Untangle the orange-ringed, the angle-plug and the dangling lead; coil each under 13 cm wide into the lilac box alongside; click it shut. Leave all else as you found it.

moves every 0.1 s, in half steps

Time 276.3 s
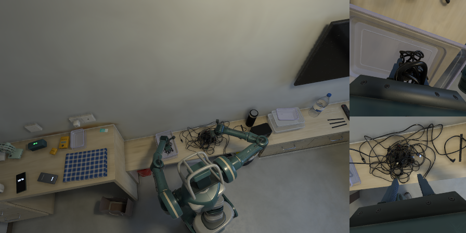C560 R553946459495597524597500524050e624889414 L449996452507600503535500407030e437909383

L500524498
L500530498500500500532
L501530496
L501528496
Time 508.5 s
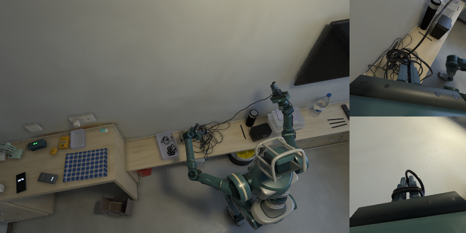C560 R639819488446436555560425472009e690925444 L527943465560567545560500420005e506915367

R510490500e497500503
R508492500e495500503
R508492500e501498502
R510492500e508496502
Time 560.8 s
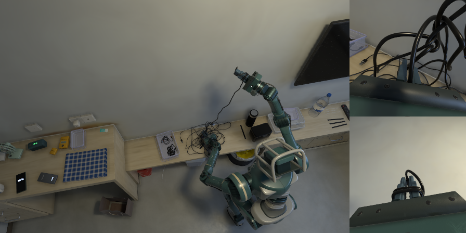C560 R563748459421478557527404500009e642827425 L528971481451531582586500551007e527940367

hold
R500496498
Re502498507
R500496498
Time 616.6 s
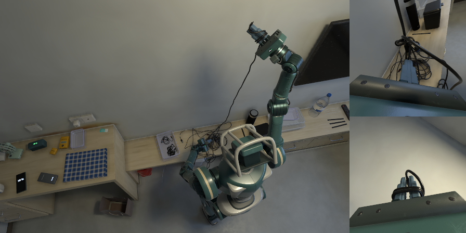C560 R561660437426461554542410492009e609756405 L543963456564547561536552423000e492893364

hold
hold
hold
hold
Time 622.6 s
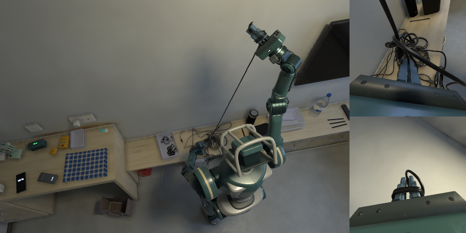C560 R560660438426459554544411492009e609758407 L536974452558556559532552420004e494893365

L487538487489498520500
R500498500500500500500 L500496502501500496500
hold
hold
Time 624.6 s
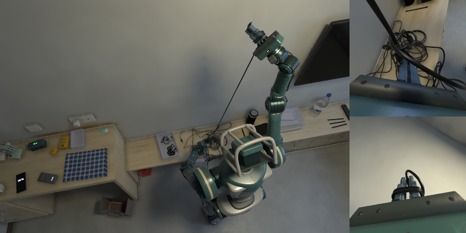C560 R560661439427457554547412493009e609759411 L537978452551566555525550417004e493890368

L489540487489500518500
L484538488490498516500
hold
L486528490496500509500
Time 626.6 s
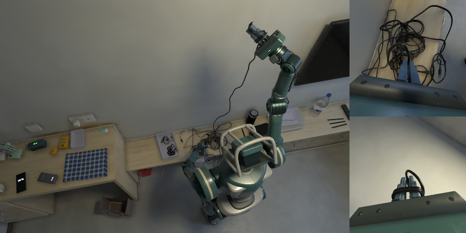C560 R560660438426459554544411493009e609757407 L535983450544573552520548415004e495889371

hold
hold
hold
hold
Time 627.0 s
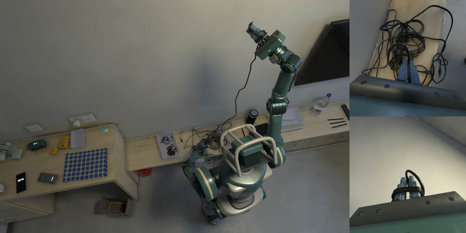C560 R560660438426459554544411493009e609757407 L535983450544573552520548415004e495889371

hold
hold
hold
hold
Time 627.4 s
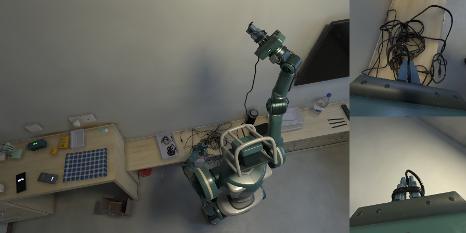C560 R560660438426459554544411493009e609757407 L535983450544573552520548415004e495889371

hold
hold
hold
hold
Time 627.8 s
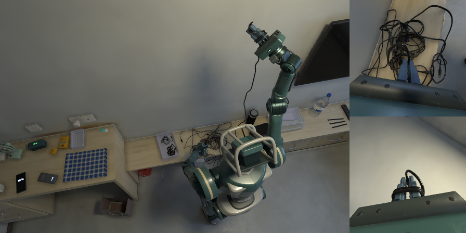C560 R560660438426459554544411493009e609757407 L535983450544573552520548415004e495889371

hold
hold
hold
hold
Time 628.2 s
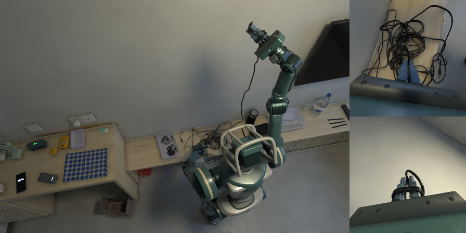C560 R560660438426459554544411493009e609757407 L535983450544573552520548415004e495889371

hold
hold
hold
hold
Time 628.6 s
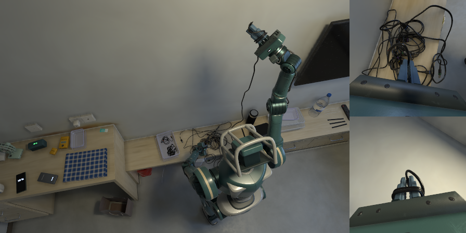C560 R560660438426459554544411493009e609757407 L535983450544573552520548415004e495889371

hold
hold
hold
hold
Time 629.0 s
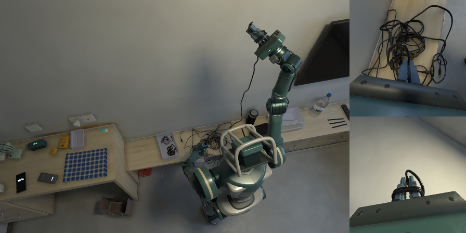C560 R560660438426459554544411493009e609757407 L535983450544573552520548415004e495889371

hold
hold
hold
L503506511
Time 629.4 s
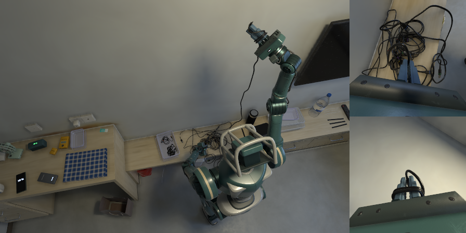C560 R560660438426459554544411493009e609757407 L535983450544573552520548415004e495889371

L509514513500500500531
L511514505
L504508499
hold
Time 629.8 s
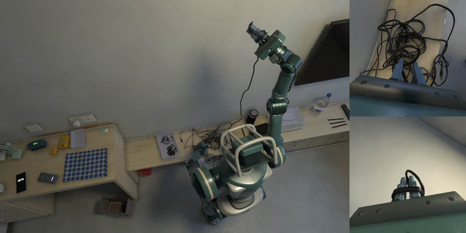C560 R560660438426459554544411493009e609757407 L537985451544573552520548415028e503890372

hold
hold
hold
hold
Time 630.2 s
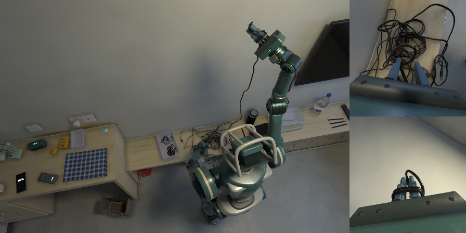C560 R560660438426459554544411493009e609757407 L537985451544573552520548415035e503890372

L498498500
L487486493
L474472481
L466464469
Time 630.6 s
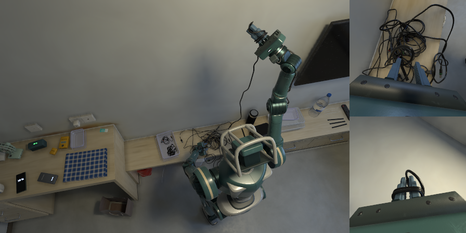C560 R560660438426459554544411493009e609757407 L534982450544573552520548415035e493889371

L469460466
L469460466499494494500
L473460467499486487500
L479462468500480482500
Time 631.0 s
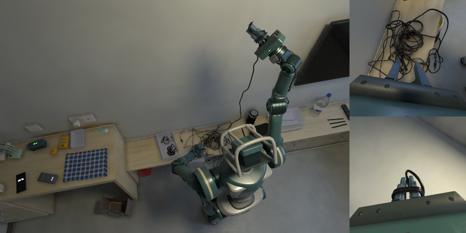C560 R560660438426459554544411493009e609757407 L527974443544572554526547416035e475880370

L482460473501476480500
L484462473501474478500
L484462473502474476500
L484464473500472475500
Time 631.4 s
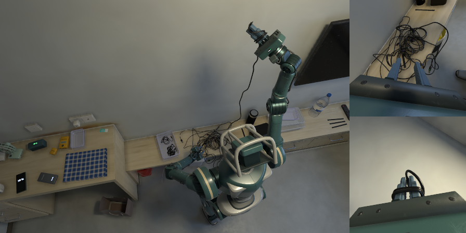C560 R560660438426459554544411493009e609757407 L524966437544564562548542423035e465879360

L484464473500472475500
L483462475502474476500
L482464473502474476500
L482462473502472476500e486508431
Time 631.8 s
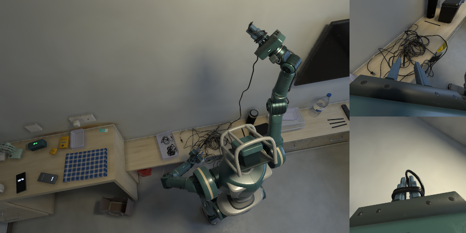C560 R560660438426459554544411493009e609757407 L520960432542557570566533433035e460881346

L484464473502472476500
L481464475502472476500
L480464473502472476500
L480462473502472476500
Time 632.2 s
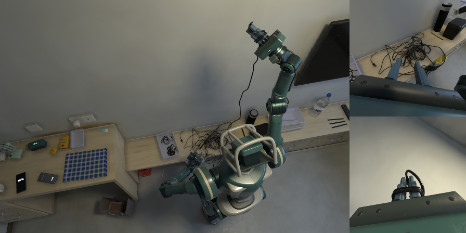C560 R560660438426459554544411493009e609757407 L516951426536549579585519450035e459882332

L482464473501472478500
L482464473501474478500
L482464473502474476500e497492454
L484474480500480482500e495492468
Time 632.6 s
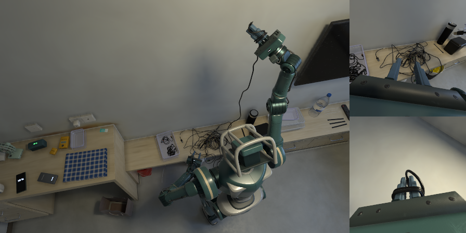C560 R560660438426459554544411493009e609757407 L512945420528544585594506466035e458882321

L494488492500490492500
hold
hold
hold
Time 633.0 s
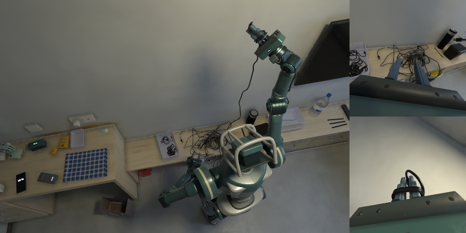C560 R560660438426459554544411493009e609757407 L511942419525542587596500473035e458881319

hold
hold
L500502498
hold
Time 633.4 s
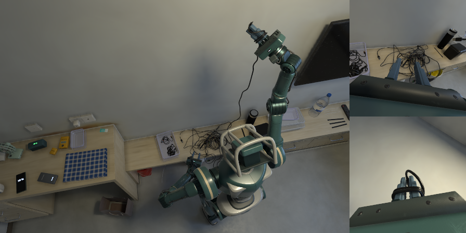C560 R560660438426459554544411493009e609757407 L511942419525542587596500472035e458881319

hold
hold
B499502500
B497506500
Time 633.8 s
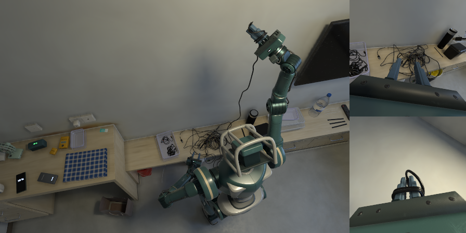C560 R560660438426459554544411493009e609757407 L511943418525542587596500472035e458881319

B493511500
B489517500
B486522500
B483527500
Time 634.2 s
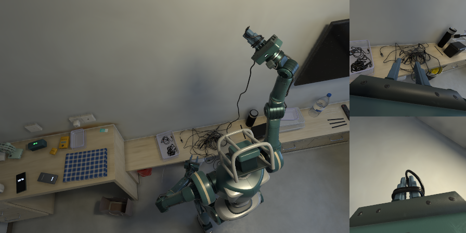C560 R555660430426459554544411493009e605757401 L506942411525542587596500472035e454881313

L500500500 B481531500
B478534500
B477536500
B477537500
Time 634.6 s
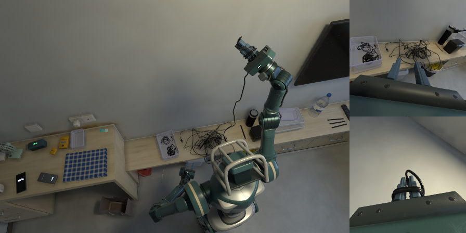C560 R545660416426459554544411492009e595757387 L497942397525542587596500472035e445881299

B477538499
B477537499
B478535500
B480532500
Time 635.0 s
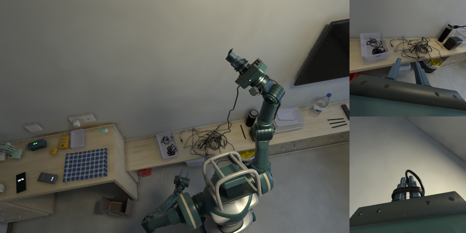C560 R536660403426459554544411492009e585757372 L488942384525542587596500472035e434881284

B482529500
B484525500
B487521500
B490516500
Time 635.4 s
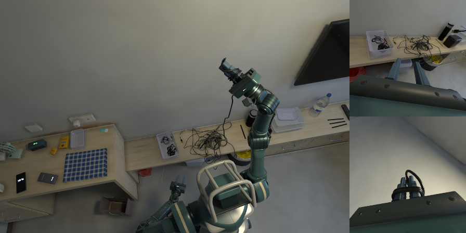C560 R529660391426459554544411492009e578757361 L480942372525542587596500472035e427881274

B494510500
hold
hold
hold
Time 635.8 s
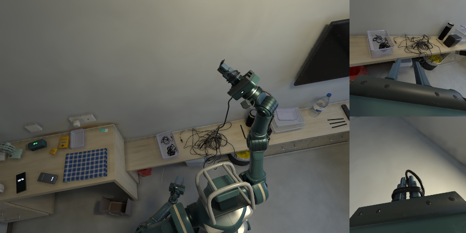C560 R528660390426459554544411493009e576757359 L479942371525542587596500472035e425881271

hold
hold
hold
hold
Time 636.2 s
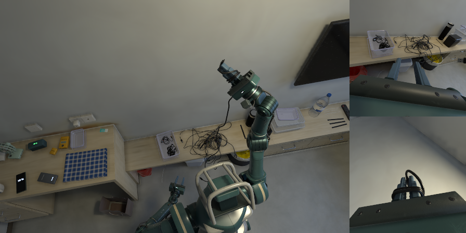C560 R528660390426459554544411493009e576757359 L479942371525542587596500472035e425881271

hold
hold
Le509508488
Le518514478
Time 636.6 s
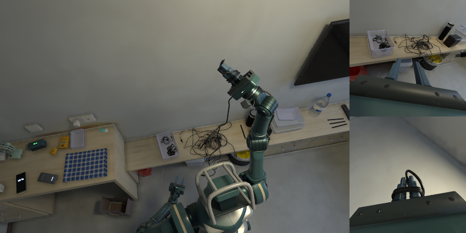C560 R528660390426459554544411493009e576757359 L479943371525542587596500472035e426882270

Le523516475
L500498500500500500540e522514477
R487512501500498500500 L488476499502500499540e504496476
R469532501502494499500 L467438498509502498540
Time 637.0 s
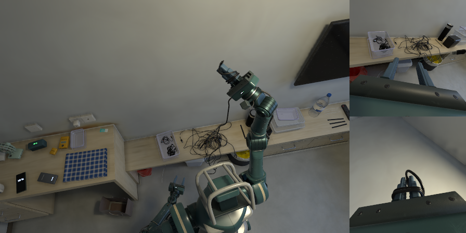C560 R526661390426459553544411493009e576758360 L477939370526541588596500472052e429884265

R454546503503492497500 L453412499511504497532
R450550504503492497500 L451402498511504497500
R452546501503492497500 L451402497511504497500
R453546499505490497500 L451400497513504497500
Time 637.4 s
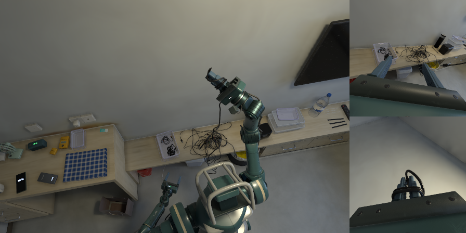C560 R516671390422459548543410493009e572766373 L467919370529534590595500469080e421873259

R451548498505490497500 L451402497514504495500
R451548500503492497500 L453402499514504495500
R451546498503492497500 L453404499512504495500
R453546499503492497500 L453404499513504497500
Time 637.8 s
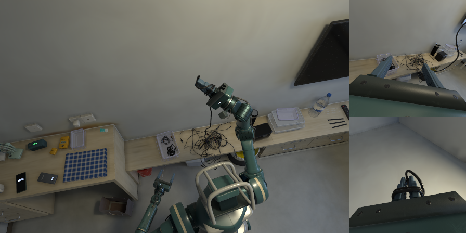C560 R506681390419459542542409493009e568775381 L457899369533525591594499466080e419864251

R452548501505492497500 L455404497513504497500
R452548501505490497500 L459402498513506497500e507484471
R451548500503490497500 L472396504512508495500e497482485
R452546501503492497500 L488394507512510495500
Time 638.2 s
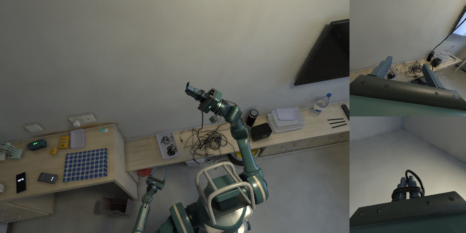C560 R496691390416460536540409493009e564783386 L450878369538516591592500461080e419859245

R453546499503492497500 L502392509512512495500
R453546499503492497500 L508392510512514495500
R452548501503492497500 L508392510510514494500
R452548501504490499500 L508390510510514494500
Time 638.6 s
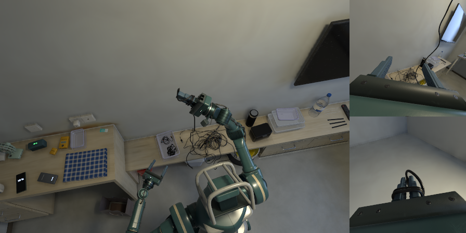C560 R486701390413461530539408493009e560791390 L451855371547508588588499453080e414852248

R452548501504490499500 L508390510512514495500e482480524
R452548501505492497500 L508392510512514495500e483486529
R453548499503492497500 L508392510512514495500e481482535
R453548499503492497500 L508394508510514494500e481480535
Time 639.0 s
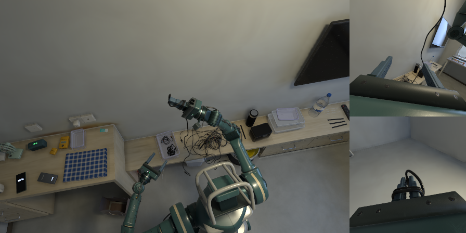C560 R476711390411462523538408493009e556799392 L453832373556500583583500444080e410847254

R453548499503492497500 L505418505507510496500
R452548501505492497500 L501460502
R465536500
R484516498502496499500
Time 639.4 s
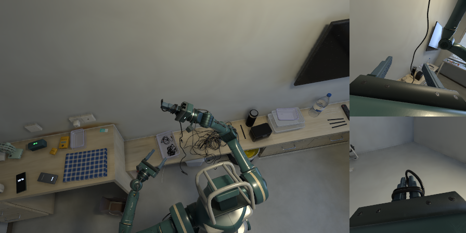C560 R468719391409462519537407493009e553806393 L453824373559497581581500441080e408845257

hold
hold
hold
hold
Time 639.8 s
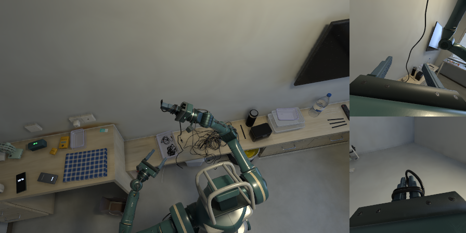C560 R468720390409463518536407492009e553806393 L453824373559497581581500441080e408845257

hold
hold
hold
hold
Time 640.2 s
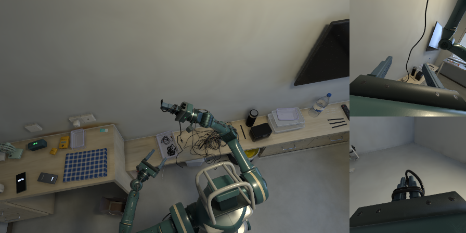C560 R468719390409463518537407492009e553806393 L453824373559497581581500441080e408845257

hold
hold
hold
hold
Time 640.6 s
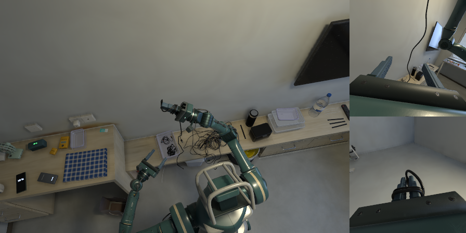C560 R468719390409463518537407492009e553806393 L453824373559497581581500441080e408845257

hold
hold
hold
hold
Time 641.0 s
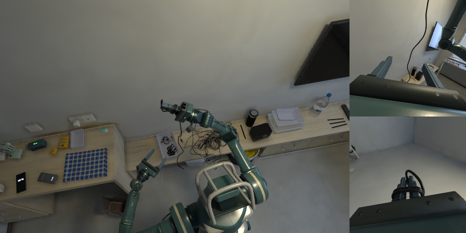C560 R468719390409463518537407492009e553806393 L453824373559497581581500441080e408845257

hold
hold
hold
hold
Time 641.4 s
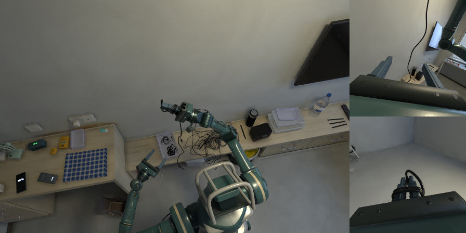C560 R468719390409463518537407492009e553806393 L453824373559497581581500441080e408845257

hold
hold
hold
hold
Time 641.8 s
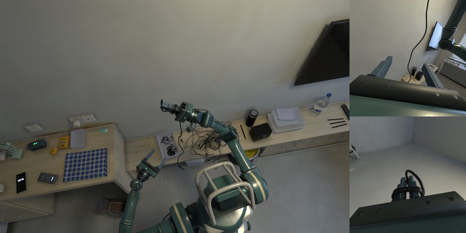C560 R468719390409463518537407492009e553806393 L453824373559497581581500441080e408845257

hold
hold
hold
hold
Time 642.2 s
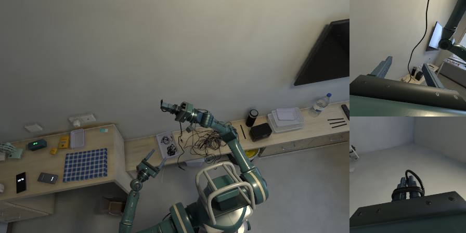C560 R468719390409463518537407492009e553806393 L453824373559497581581500441080e408845257

Le497480497
L502500500e494464492
Le495462497
Le497470497
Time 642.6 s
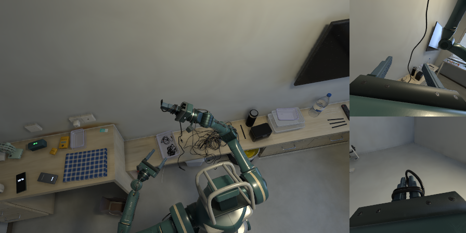C560 R468719390409463518537407492009e553806393 L454824374559497581581500441080e407840256

Le497470495
Le497468495
Le498472500
Le499478498
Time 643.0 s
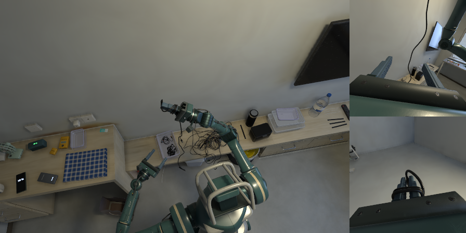C560 R468720390409463518536407492009e553806393 L454824374559497581581500441080e407833256

hold
Le498486500
R500500502
Le498488500
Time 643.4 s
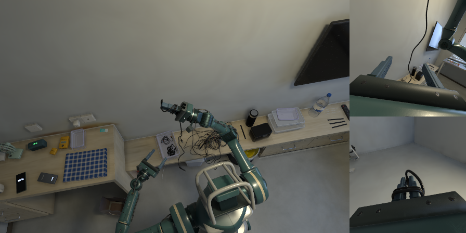C560 R468719391409463518537407493009e553806393 L454824374559497581581500441080e407831256

hold
hold
Le498496501
hold
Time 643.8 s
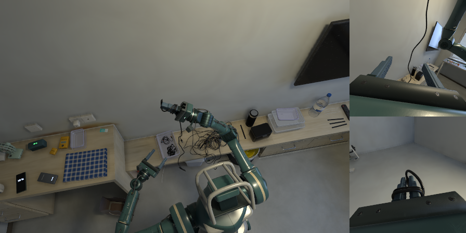C560 R468719391409463518536407493009e553806393 L454824374559497581581500441080e407830256

hold
L523498514502486499500e495510513
Re500500498 L545496527504474499500e491508531
L560492533505468497500
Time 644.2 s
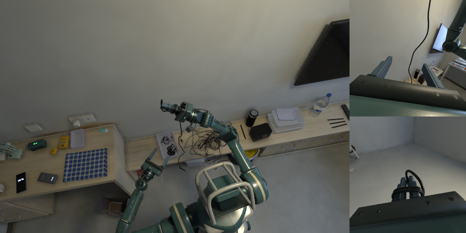C560 R468719391409463518537407492009e553806393 L458824377550495586586500450080e406831258

L563492538504464499500
L566492534504466499500
L552496531502470499500
L530496520502480499500
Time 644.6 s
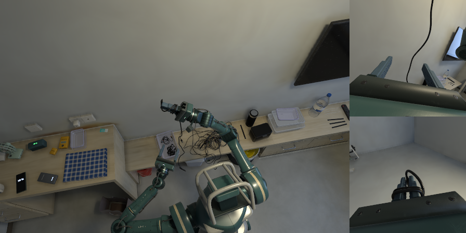C560 R468719391409463518537407492009e553806393 L471823384529492595596500471080e403836275

L511498507
hold
hold
hold
hold
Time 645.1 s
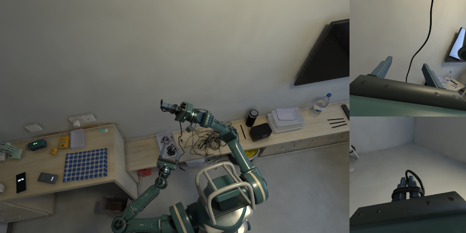C560 R468719391409463518537407493009e553806393 L471822384528491596596500472080e403837279

L514498534502492499500
L527496568504486499500
L536496589506482499500
L533494586506482499500
